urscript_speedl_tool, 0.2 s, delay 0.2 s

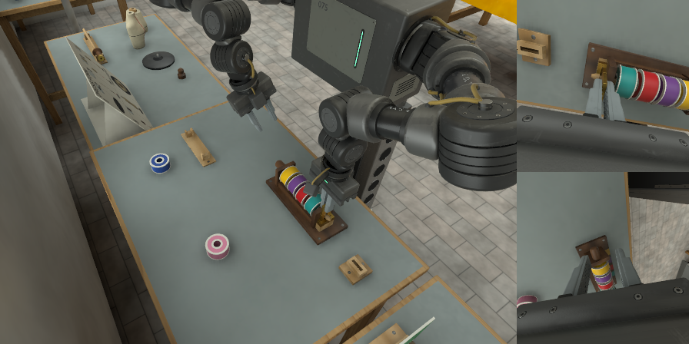R 17 615 730, 38 93 3, 80 -34 50, 38. L 165 696 513, 0 100 0, -53 0 85, 5. Camera 795, 0 75 67, 100 0 0

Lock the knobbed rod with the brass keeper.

speedl(in_tool([0.000, 0.000, 0.000, 0.00, 0.00, 0.00]), a=5) # right
rq_move(166) # right
speedl(in_tool([0.000, 0.000, 0.000, 0.00, 0.00, 0.00]), a=5) # left
rq_move(254) # left
